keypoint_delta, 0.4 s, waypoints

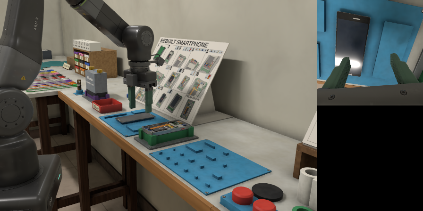R -60 277 981, 1 100 -1, 73 -1 -69, 67. Camera 333, 0 27 96, 100 0 0

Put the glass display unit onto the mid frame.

R481517535516499514481499486
